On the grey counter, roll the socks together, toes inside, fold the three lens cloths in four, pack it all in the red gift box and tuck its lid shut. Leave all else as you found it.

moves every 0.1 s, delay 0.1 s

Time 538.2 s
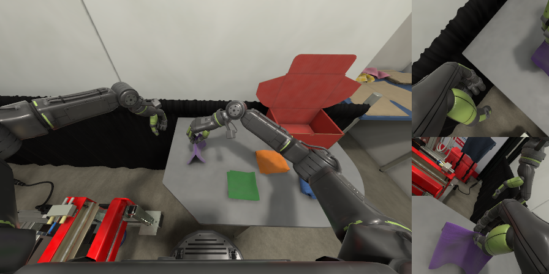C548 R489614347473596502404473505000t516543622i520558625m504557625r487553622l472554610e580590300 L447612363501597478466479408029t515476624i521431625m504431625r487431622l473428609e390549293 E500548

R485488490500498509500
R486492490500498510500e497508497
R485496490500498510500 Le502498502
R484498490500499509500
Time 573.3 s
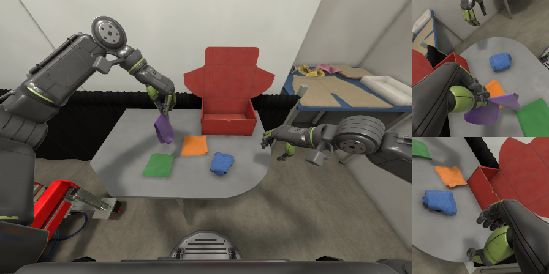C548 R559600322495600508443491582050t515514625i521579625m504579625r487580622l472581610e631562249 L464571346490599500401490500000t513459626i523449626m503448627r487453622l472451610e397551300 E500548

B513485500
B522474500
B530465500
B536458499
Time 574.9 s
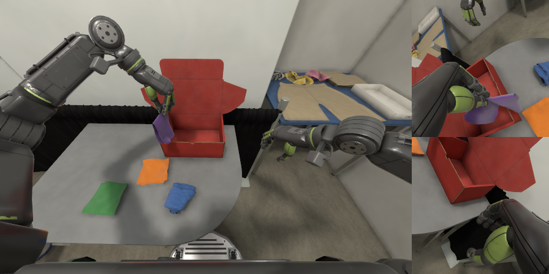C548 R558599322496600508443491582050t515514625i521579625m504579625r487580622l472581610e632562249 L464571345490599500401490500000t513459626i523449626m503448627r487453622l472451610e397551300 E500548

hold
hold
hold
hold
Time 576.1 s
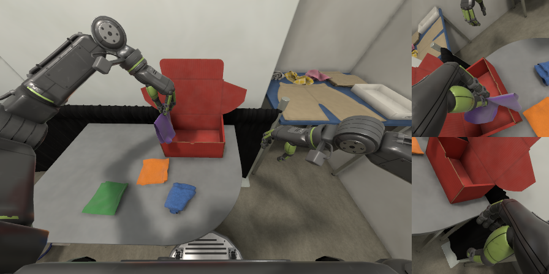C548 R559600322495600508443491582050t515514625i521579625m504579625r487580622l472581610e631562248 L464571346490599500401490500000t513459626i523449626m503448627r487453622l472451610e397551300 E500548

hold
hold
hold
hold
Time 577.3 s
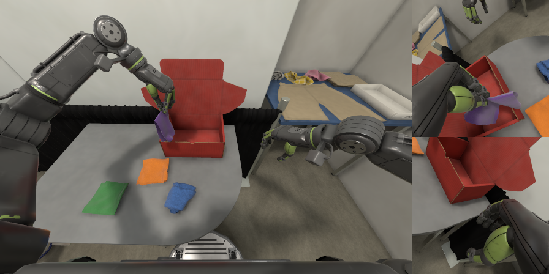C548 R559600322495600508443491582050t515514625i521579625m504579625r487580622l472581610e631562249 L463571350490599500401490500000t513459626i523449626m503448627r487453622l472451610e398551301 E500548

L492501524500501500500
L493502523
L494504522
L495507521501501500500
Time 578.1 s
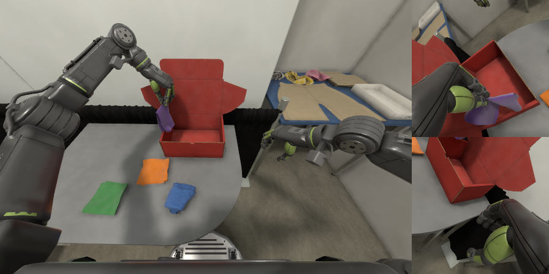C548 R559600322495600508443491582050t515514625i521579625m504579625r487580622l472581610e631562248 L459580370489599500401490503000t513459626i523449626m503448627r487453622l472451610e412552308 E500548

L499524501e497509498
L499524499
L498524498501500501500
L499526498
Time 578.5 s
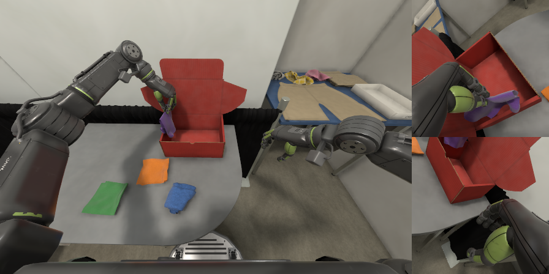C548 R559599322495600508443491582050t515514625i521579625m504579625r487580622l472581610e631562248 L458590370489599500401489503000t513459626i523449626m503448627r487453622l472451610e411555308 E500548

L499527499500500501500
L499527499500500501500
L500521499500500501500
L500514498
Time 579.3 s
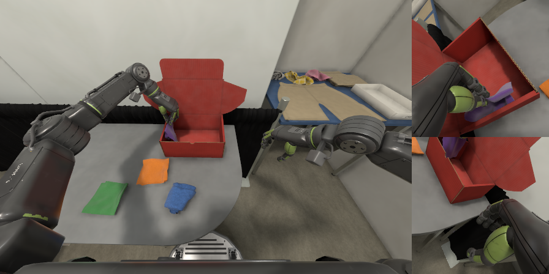C548 R559599322495600508443491582050t515514625i521579625m504579625r487580622l472581610e631562248 L458605370486599501401486503000t513459626i523449626m503448627r487453622l472451610e410563307 E500548

hold
hold
hold
hold
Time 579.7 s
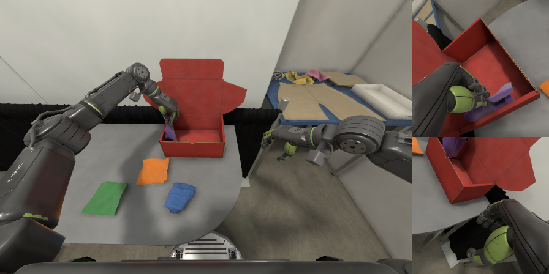C548 R559599322495600508443491582050t515514625i521579625m504579625r487580622l472581610e631562248 L458605370486599500401486503000t513459626i523449626m503448627r487453622l472451610e410563307 E500548

hold
hold
L502498499
L505497499500500499500
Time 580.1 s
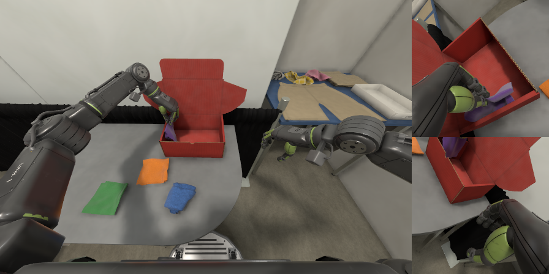C548 R559599322495600508443491582050t515514625i521579625m504579625r487580622l472581610e631562248 L458605370486599500401486503000t513459626i523449626m503448627r487453622l472451610e410563307 E500548

L509497499
L510497499500500498500
L511497499
L511497499500500498500
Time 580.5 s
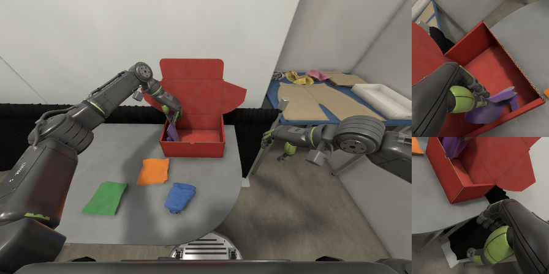C548 R559599322495600508443491582050t515514625i521579625m504579625r487580622l472581610e631562248 L462604370488599500401488503000t513459626i523449626m503448627r487453622l472451610e412563308 E500548

L509497499
L506497499
hold
hold
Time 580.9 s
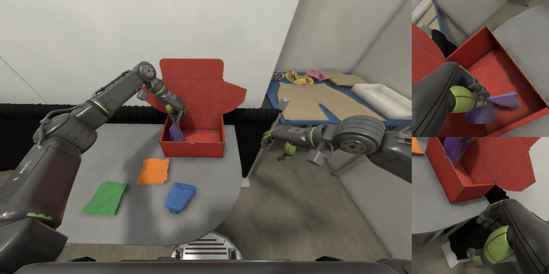C548 R559599322495600508443491582050t515514625i521579625m504579625r487580622l472581610e631562248 L466603370489599500401489503000t513459626i523449626m503448627r487453622l472451610e414563309 E500548

L499499499
hold
hold
hold
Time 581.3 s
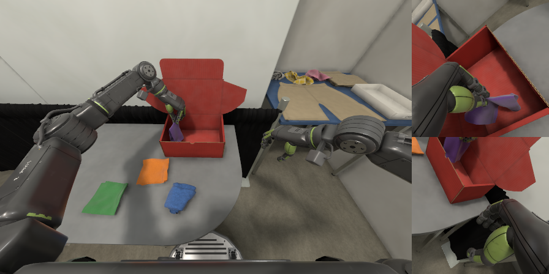C548 R559599322495600508443491582050t515514625i521579625m504579625r487580622l472581610e631562248 L466603370489599500401489503000t513459626i523449626m503448627r487453622l472451610e414563309 E500548

hold
hold
hold
hold
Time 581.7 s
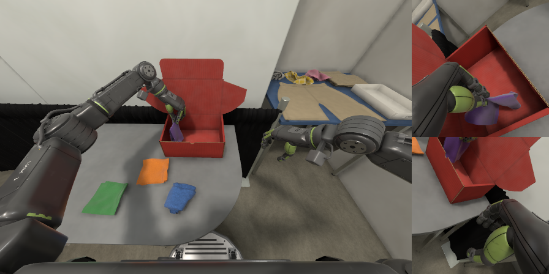C548 R559599322495600508443491582050t515514625i521579625m504579625r487580622l472581610e631562248 L466603370489599500401489503000t513459626i523449626m503448627r487453622l472451610e414563309 E500548

hold
hold
hold
hold
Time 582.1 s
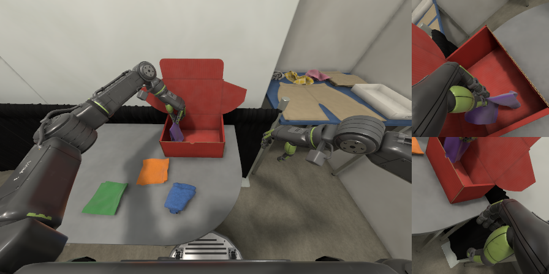C548 R559599322495600508443491582050t515514625i521579625m504579625r487580622l472581610e631562248 L466603370489599500401489503000t513459626i523449626m503448627r487453622l472451610e414563309 E500548

hold
L497503499
L495507499
L494512499
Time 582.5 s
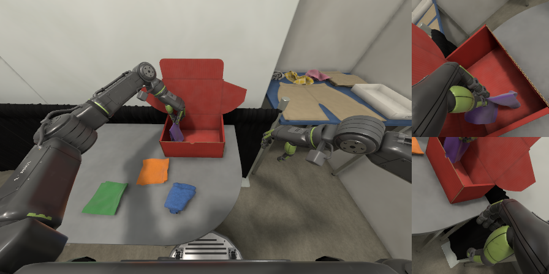C548 R559599322495600508443491582050t515514625i521579625m504579625r487580622l472581610e631562248 L466604370489599500401489503000t513459626i523449626m503448627r487453622l472451610e414563309 E500548

L496515499
L500517499501500502500
L505516499501500504500e505501502
L509515499500500505500
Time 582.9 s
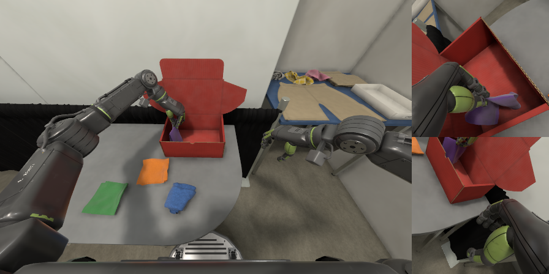C548 R559599322495600508443491582050t515514625i521579625m504579625r487580622l472581610e631562248 L465611370487599501401487503000t513459626i523449626m503448627r487453622l472451610e413566308 E500548

L511513499500500506500
L514512498500500506500
L515510498501500506500
L515510498501501506500
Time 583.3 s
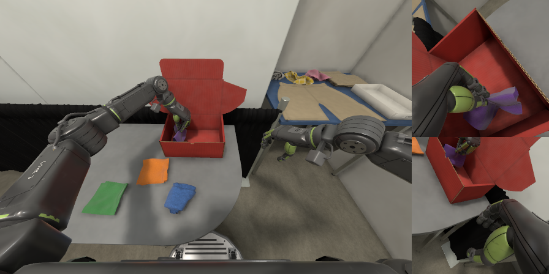C548 R559599322495600508443491582050t515514625i521579625m504579625r487580622l472581610e631562248 L470617370479598500402479503000t513459626i523449626m503448627r487453622l472451610e418567310 E500548

L515511498500501507500
L514511499500500507500
L514511499500500506500
L513512499501500506500
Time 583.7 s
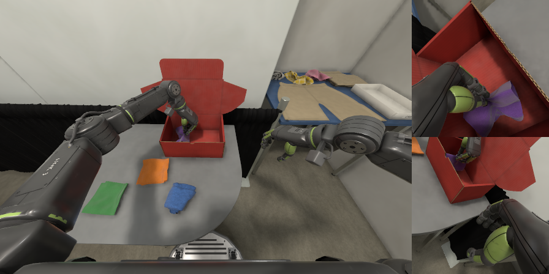C548 R559600322495600508443491582050t515514625i521579625m504579625r487580622l472581610e631562248 L477623370468595501405468503000t513459626i523449626m503448627r487453622l472451610e428567312 E500548

L513512498501500506500
L514511498500500506500
L514511499500500506500
L513512499501500506500
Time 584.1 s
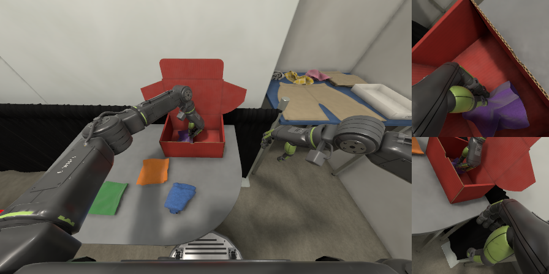C548 R559599322495600508443491582050t515514625i521579625m504579625r487580622l472581610e631562248 L483627370460592501408460503000t513459626i523449626m503448627r487453622l472451610e434568313 E500548

L513512498501500505500
L514511498500500505500
L514511498500500505500
L514511499500500504500
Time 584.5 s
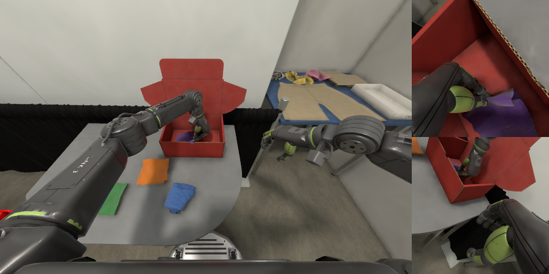C548 R558599322495600508443491582050t515514625i521579625m504579625r487580622l472581610e631562248 L488633370453588501412453503000t513459626i523449626m503448627r487453622l472451610e444569313 E500548

L513510499501500503500
L510507499
L507504499500500501500
hold
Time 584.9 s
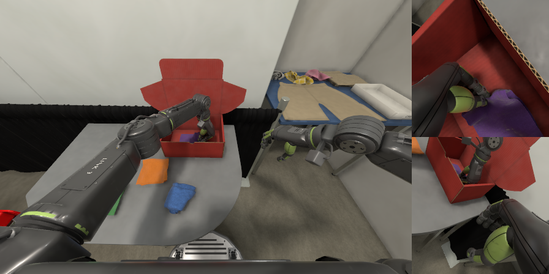C548 R558599322495600508443491582050t515514625i521579625m504579625r487580622l472581610e631562248 L494637370449586501414449503000t513459626i523449626m503448627r487453622l472451610e456571312 E500548

L500500498
hold
hold
hold
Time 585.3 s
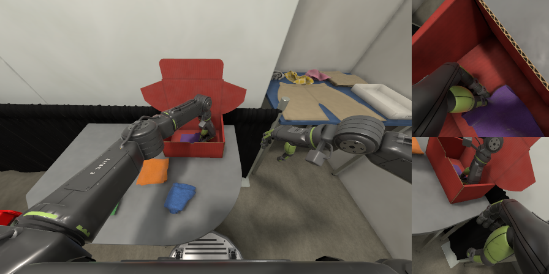C548 R558599322495600508443491582050t515514625i521579625m504579625r487580622l472581610e631562248 L494637370449586501414449503000t513459626i523449626m503448627r487453622l472451610e457571312 E500548

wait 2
L499498499
L498498499t504478492i497511495m502508495r500499500l500499500
L497497499t503493497i498501499m501500498r500492500l500496499
L496497499t502499498i498499499r500494500l500494500
Lt502511499i499486501m501490499r500489500l499483501
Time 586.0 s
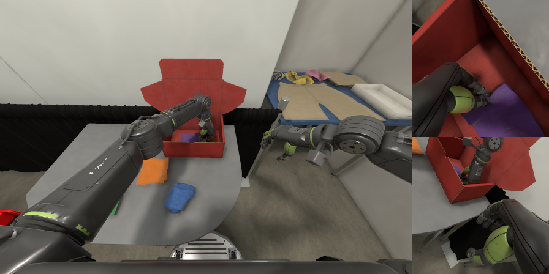C548 R558599322495600508443491582050t515514625i521579625m504579625r487580622l472581610e631562248 L493637370449586501414449503000t513459625i522447626m503446626r487448622l473448609e456571312 E500548

L497498498t503506499i499495500m501496499r500495500l499494500
L497497498t502514499i499487499m501487499r500489500l500490500
Lt501508500i499494499m500493500r500491500l501494499
L498498499t500506500i500495499m500495500
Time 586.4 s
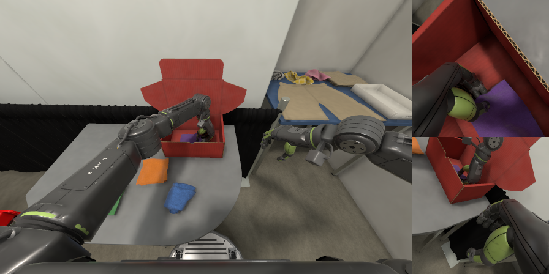C548 R558599322495600508443491582050t515514625i521579625m504579625r487580622l472581610e631562248 L493636370449586501414449503016t515469624i521437626m504437625r487439622l472437609e455571312 E500548

hold
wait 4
Lt500499500
L502499499
L507498498501501499500
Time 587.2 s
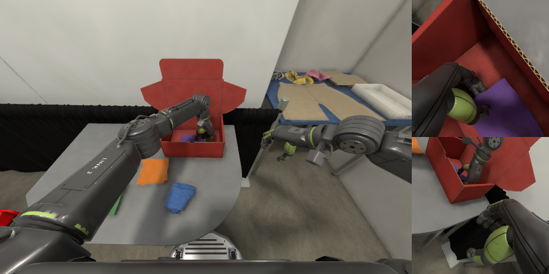C548 R558599322495600508443491582050t515514625i521579625m504579625r487580622l472581610e631562248 L493636370449586501414449503023t515472624i521434625m504435625r487434622l472432609e455571312 E500548

L512494498501501495500
L514488497500500491500
L510482497500500490500
L503478497500500492500e483492504
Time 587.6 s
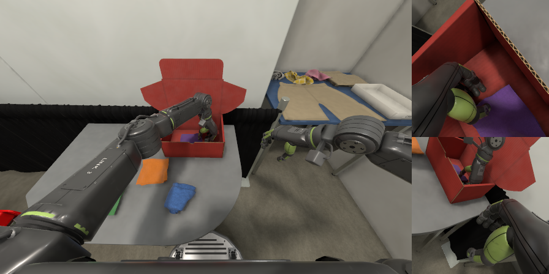C548 R558599322495600508443491582050t515514625i521579625m504579625r487580622l472581610e630562248 L497634369455589502411455503022t515471624i521434625m504435625r487434622l472432609e454570312 E500548

L498475497500500494500
L496473497500500495500
L495472496500499496500
L494472496500500496500
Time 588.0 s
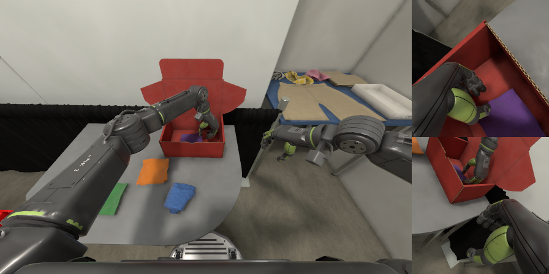C548 R558599322495600508443491582050t515514625i521579625m504579625r487580622l472581610e631562248 L498625369464593502407464503022t515471624i521434625m504435625r487434622l472432609e446567314 E500548

L493474496499500496500t500501500
L492476496499500496500
L491477495500499496500t500502500i500499500m500498500r500499500l500499500
L488479494500499497500
